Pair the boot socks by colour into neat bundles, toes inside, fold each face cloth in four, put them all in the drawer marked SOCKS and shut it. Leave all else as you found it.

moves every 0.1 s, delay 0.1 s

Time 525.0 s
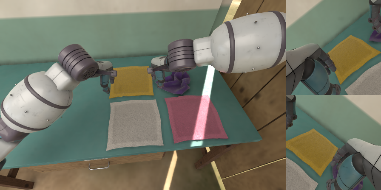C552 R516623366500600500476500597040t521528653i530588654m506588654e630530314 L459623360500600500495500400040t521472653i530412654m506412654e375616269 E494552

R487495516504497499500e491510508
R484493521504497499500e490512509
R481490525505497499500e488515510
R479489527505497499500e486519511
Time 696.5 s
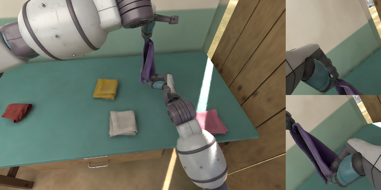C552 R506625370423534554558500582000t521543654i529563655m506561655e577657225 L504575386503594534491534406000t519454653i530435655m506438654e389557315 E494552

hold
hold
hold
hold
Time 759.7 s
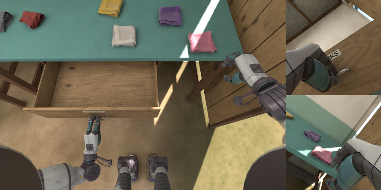C570 R590633326500592539500461592033t521531653i530585654m506585655e645598180 L437695285499536593501593464001t522451652i530430655m506429655e363618201 E500569

L499499483
L499499484
L499499485
hold
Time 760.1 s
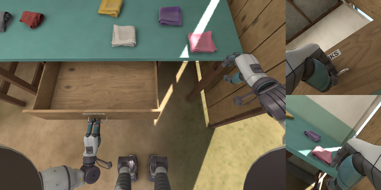C570 R590633326500592539500461592033t521531653i530585654m506585655e645598180 L437695282500536593501593464001t522451652i530430655m506429655e363618200 E500569

hold
hold
L500500499
hold
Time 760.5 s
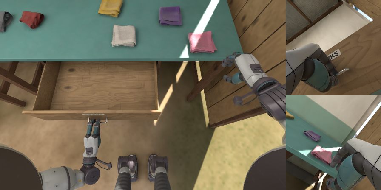C570 R590633327500592539500461592033t521531653i530585654m506585655e645598180 L437695282500536593500593464000t522451652i530430655m506430655e363618200 E500569

hold
hold
L500500500
hold
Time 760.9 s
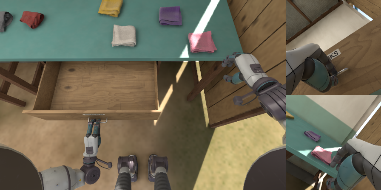C570 R590633327500592539500461592033t521531653i530585654m506585655e645598180 L437695283500536593501593464000t522450652i530431654m506431654e363618200 E500569

hold
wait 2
L500500500
hold
L500499498
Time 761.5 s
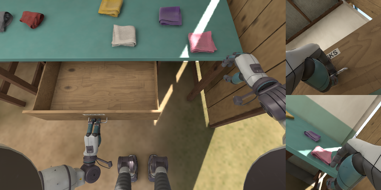C570 R590633327500592539500461592033t521531653i530585654m506585655e645598180 L437696284500536593501593464000t522448651i530435653m506435652e364619201 E500569

hold
Lt503477490i500514494
Lt501490496i500506498m500502499
Lt499502499i500498500m500499500
Li500498500
Lt500502500i500498500m500499500
hold
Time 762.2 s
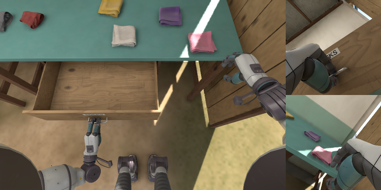C570 R590633327500592539500461592033t521531653i530585654m506585655e645598180 L437696284500536593501593464000t521451651i531432654m506433653e364618201 E500569

Li499498500m500499499
Lt500504500i499495500m500494499
Lt500511501i499489500m500488500
Lt500517502i500487501m500486501
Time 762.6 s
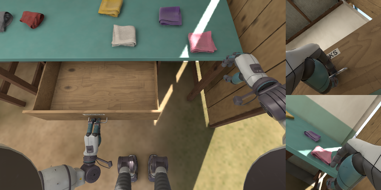C570 R590633327500592539500461592033t521531653i530585654m506585655e645598180 L437696283500536593500593464005t521454651i530429654m506429652e363618201 E500569

Li500489501m500487502
hold
Li500497500m500497501
Li500497500
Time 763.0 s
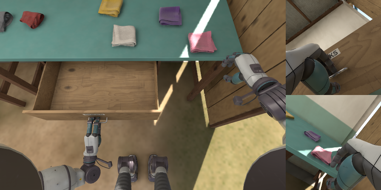C570 R590633327500592539500461592033t521531653i530585654m506585655e645598180 L437696283500536593500593464033t521469653i530417654m506415654e363618201 E500569

Li500496500
hold
Li500497501
Li500497501
hold
Li500496501
L498498490
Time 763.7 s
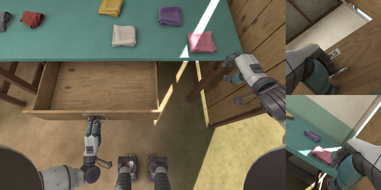C570 R590633327500592539500461592033t521531653i530585654m506585655e645598180 L437696283500536593500593464034t521470653i530416654m506414655e363618201 E500569

L496497474
L493494465i501500500
L490491467499500500500i500502500
L487482479497501500500
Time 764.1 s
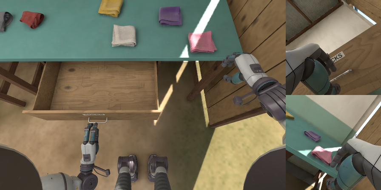C570 R590633327500592539500461592033t521531653i530585654m506585655e645598180 L434693271500537593500593463036t521470653i530413655m506414655e360614196 E500569

L485473492493504501500
L483464500491505501500
L482457501491505500500
L485454501492505500500
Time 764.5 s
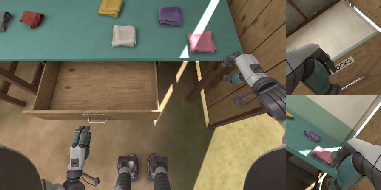C570 R590633327500592539500461592033t521531653i530585654m506585655e645598180 L427679269505548588497588452035t521470653i530414655m506414655e346595199 E500569

L490455501492506501500
L494458504491506501500
L497461508489507501500
L499464513489507502500
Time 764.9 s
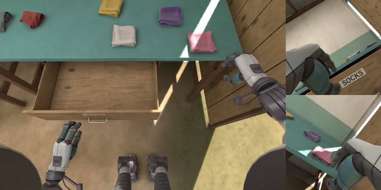C570 R590633327500592539500461592033t521531653i530585654m506585655e645598180 L424661270511561579491579440035t521470653i530414655m506414655e333571208 E500569

L499468516489508502500
L501473519490509502500
L503478523491510503500
L507482528491510503500
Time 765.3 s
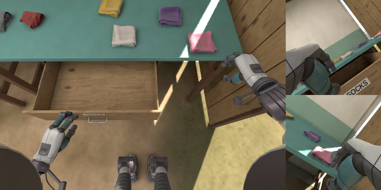C570 R590633327500592539500461592033t521531653i530585654m506585655e645598180 L425650277517573566480568430035t521470653i530414655m506414655e328550219 E500569

L510484533491511503500
L514485535491511503500
L516486537491511503500
L517487536492511503500
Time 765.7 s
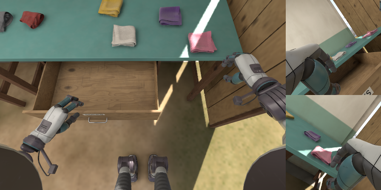C570 R590633327500592539500461592033t521531653i530585654m506585655e645598180 L431644292523582552465557426035t521470653i530414655m506414655e327538225 E500569

L517488534493511504500
L517489533494512504500
L518490532494512504500
L517491528495511504500
